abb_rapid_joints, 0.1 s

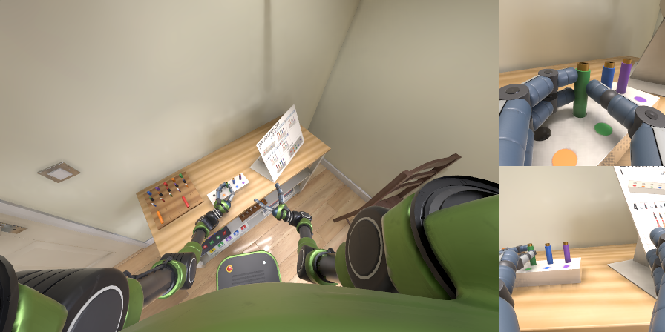R joints 27 -4 51 94 -102 -52, 444 -162 107, 85 45 26, 47 -88 0, 126, tips 0 -75 146, 12 74 147, -12 74 147. L joints -7 4 40 124 -68 -60, 541 54 69, 95 -29 12, -29 -96 -2, 8, tips 0 12 144, 12 -12 146, -12 -13 146. Torso joints 747. Base. Camera 102 -11 940, 54 -8 -84, -15 -99 0
T_ROB_R: MoveAbsJ [26.9,-4.5,51.0,94.5,-102.1,-52.2], vmax, fine, tool0;
T_ROB_R: g_MoveTo 126.1;
T_ROB_R: Set_thumb [0.0,-74.9,145.6];
T_ROB_R: Set_index [11.5,73.7,146.7];
T_ROB_R: Set_middle [-11.5,73.7,146.7];
T_ROB_L: MoveAbsJ [-7.0,3.7,39.9,124.0,-67.7,-60.1], vmax, fine, tool0;
T_ROB_L: g_MoveTo 7.9;
T_ROB_L: Set_thumb [0.0,12.3,144.1];
T_ROB_L: Set_index [11.5,-12.4,145.9];
T_ROB_L: Set_middle [-11.5,-13.0,146.0];
Set_torso [747.2];
Set_base [0.0,0.0,0.0];

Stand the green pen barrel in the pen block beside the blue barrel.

T_ROB_R: MoveAbsJ [26.7,-4.3,50.8,94.5,-102.0,-52.2], vmax, fine, tool0;
T_ROB_R: Set_thumb [0.0,-74.8,145.6];
T_ROB_R: Set_index [11.5,73.6,146.8];
T_ROB_R: Set_middle [-11.5,73.6,146.8];
T_ROB_L: MoveAbsJ [-7.0,4.8,37.4,124.4,-68.6,-61.2], vmax, fine, tool0;
T_ROB_L: g_MoveTo 0.0;
T_ROB_L: Set_thumb [0.0,9.3,143.1];
T_ROB_L: Set_index [11.5,-9.4,144.9];
T_ROB_L: Set_middle [-11.5,-10.0,145.0];
Set_base [-0.1,-0.2,0.0];
